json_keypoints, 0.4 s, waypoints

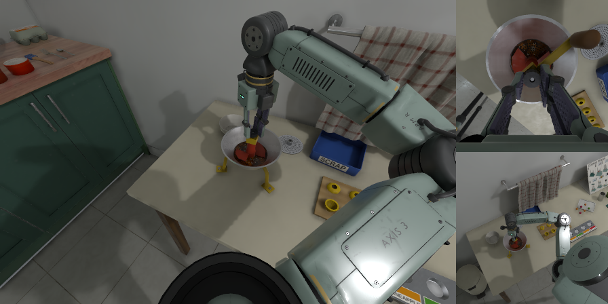R 662 -59 189, 0 -1 -100, 46 -89 1, 26. Base. Camera 235 2 555, 68 2 -73, 3 -100 0
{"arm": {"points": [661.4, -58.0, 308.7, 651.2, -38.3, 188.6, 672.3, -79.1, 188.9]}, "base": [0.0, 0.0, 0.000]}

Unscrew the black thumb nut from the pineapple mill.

{"arm": {"points": [661.6, -58.9, 307.6, 652.7, -43.2, 187.5, 671.2, -74.7, 187.6]}, "base": [0.0, -0.1, 0.000]}
